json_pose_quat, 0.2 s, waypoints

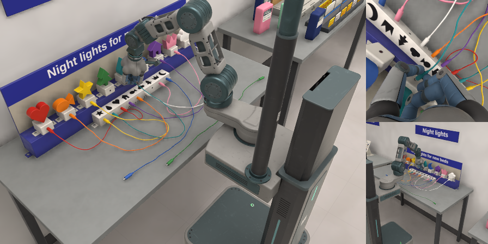R 636 95 110, 26 -2 -97, -1 100 -2, 3, tips 0 -22 157, -16 0 128, 0 0 145, 22 0 96. Base. Camera -391 924 1056, 49 -56 -67, -75 -66 0
{"arm": {"position": [0.636, 0.095, 0.110], "rotation": [0.130, -0.006, 0.991, -0.011], "gripper": 0.003, "thumb": [0.000, -0.022, 0.157], "index": [-0.016, 0.000, 0.128], "middle": [0.000, 0.000, 0.145], "ring": [0.022, 0.000, 0.096]}, "base": [0.000, 0.000, 0.000]}

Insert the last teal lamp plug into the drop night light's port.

{"arm": {"position": [0.640, 0.095, 0.110], "rotation": [0.131, -0.005, 0.991, -0.011], "gripper": 0.000, "thumb": [0.000, -0.010, 0.152], "index": [-0.017, 0.000, 0.127], "middle": [0.000, -0.010, 0.136], "ring": [0.023, 0.000, 0.099]}}
